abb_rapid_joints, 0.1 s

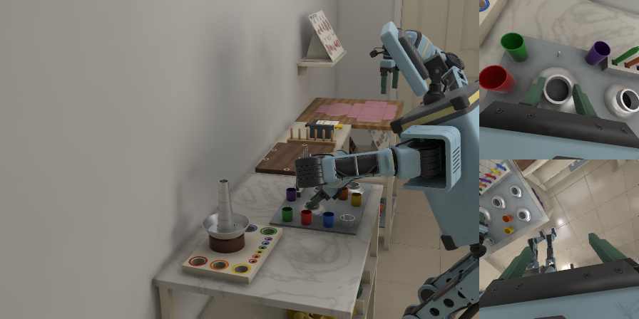R joints 160 58 -91 107 -56 115 -123, 386 -302 1196, 0 1 -100, 0 -100 -1, 110. L joints 112 36 -109 129 31 -93 114, 486 163 845, 67 17 -73, 25 -97 0, 53. Torso joints 391. Base. Camera -383 1779 1676, 56 -76 -34, -81 -58 -4
T_ROB_R: MoveAbsJ [160.1,57.5,-90.7,106.9,-55.7,115.1,-122.9], vmax, fine, tool0;
T_ROB_R: g_MoveTo 110.0;
T_ROB_L: MoveAbsJ [111.8,35.8,-109.1,128.8,31.3,-93.5,114.5], vmax, fine, tool0;
T_ROB_L: g_MoveTo 53.1;
Set_torso [390.8];
Set_base [0.0,0.0,0.0];

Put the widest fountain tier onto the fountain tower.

T_ROB_L: MoveAbsJ [113.0,36.1,-108.8,129.4,32.5,-93.7,114.3], vmax, fine, tool0;
T_ROB_L: g_MoveTo 47.2;
